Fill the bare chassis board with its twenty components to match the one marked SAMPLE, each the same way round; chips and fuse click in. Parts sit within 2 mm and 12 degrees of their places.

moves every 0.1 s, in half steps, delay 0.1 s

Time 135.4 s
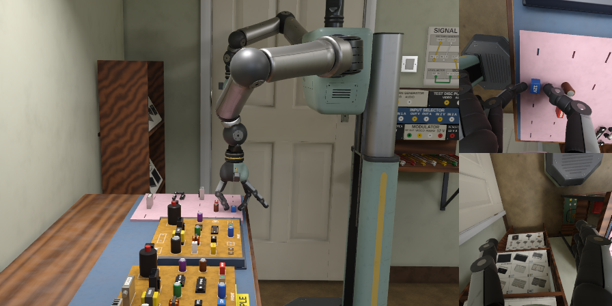C511 R504555747500600500500500400126t500425645i523574647m500574647r477574647e563456783 L505614603499600501400499500026t500522645i523398629m500479646r477402634e514504539

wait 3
L503498497
hold
L501500496
hold
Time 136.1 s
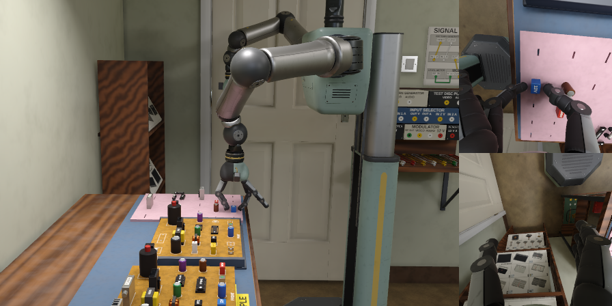C511 R504555747500600500500500400126t500425645i523574647m500574647r477574647e563456783 L505613602499600501400499500026t500522645i523398629m500479646r477402634e514504538

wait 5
Lt500497500m500503500
Lt500496500m500505500
Lt500496500
Lt500496500m500505500
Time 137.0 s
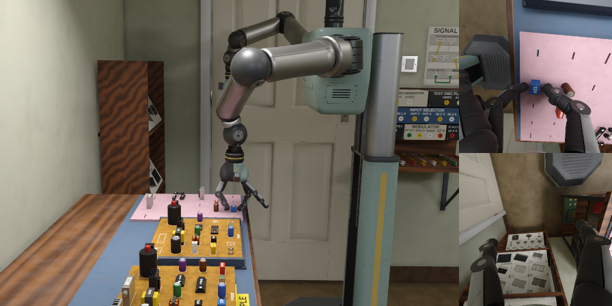C511 R504555747500600500500500400126t500425645i523574647m500574647r477574647e563456783 L505614602499600501400499500020t500520645i523398629m500482646r477402634e515504538

Lt500496500m500505500
Lt500496500
Lt500497499i500501501m500505498r500496496
Lt500494497i500505504m500511495r500498498
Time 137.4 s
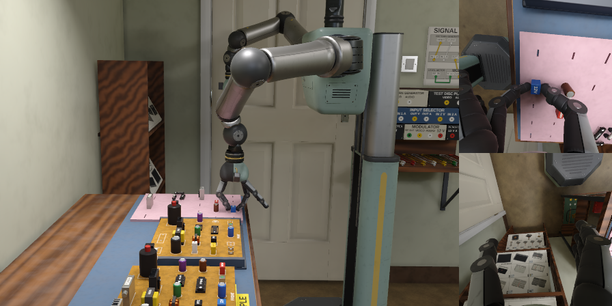C511 R504555747500600500500500400126t500425645i523574647m500574647r477574647e563456783 L505614602499600501400499500013t500517645i523398629m500486647r477402634e515504538

Lt500491496i500506505m500516493r500502501
Li500506505m500514494r500504503
L502496501t500491497i500506505m500515494r500504503
L502490501i500507505r500502502
